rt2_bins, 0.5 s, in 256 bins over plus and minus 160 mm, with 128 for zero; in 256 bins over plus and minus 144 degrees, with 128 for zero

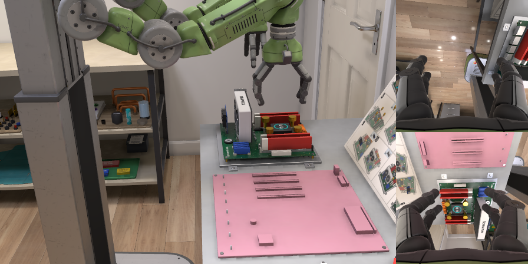R 480 -76 186, 0 1 -100, -100 -8 0, 85, tips 18 -51 147, 18 51 147, -18 50 147, -18 -51 147. L 435 356 168, 0 0 -100, 13 -99 0, 126, tips 18 74 147, 18 -74 147, -18 -74 147, -18 74 147. Base. Camera 368 -1186 588, -8 91 -41, 100 7 -4

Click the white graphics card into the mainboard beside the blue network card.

0 134 117 122 128 128 128 81 128 128 128 128 128 128 128 128 128 128 128 128 128 128 128 128 128 128 0 128 128 128 128 128 128 128 128 128 128 128 128 128 128 128
